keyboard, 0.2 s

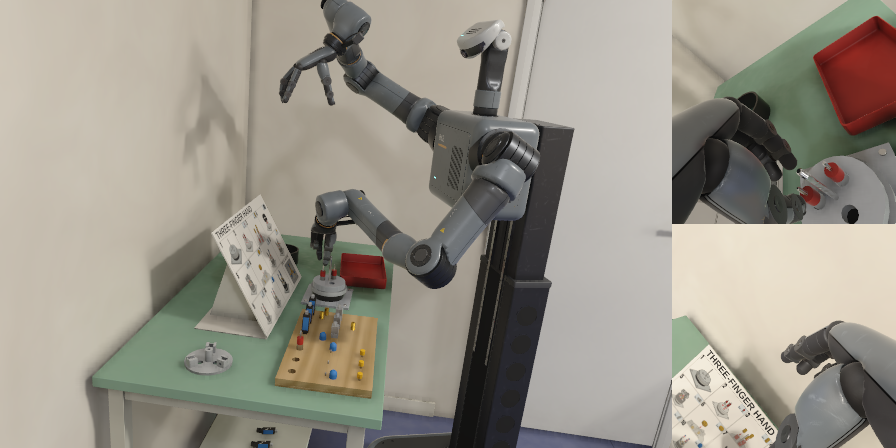R -63 92 1397, 0 100 0, -98 0 -18, 96, tips 17 -13 122, 29 106 123, 6 107 125, -18 107 121. L 11 552 1493, -1 100 4, 19 4 -98, 23, tips 16 -27 124, 25 -67 125, 6 -66 125, -13 -40 66. Base. Camera 679, 2 29 96, 100 -8 0

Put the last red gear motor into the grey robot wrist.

L> r2
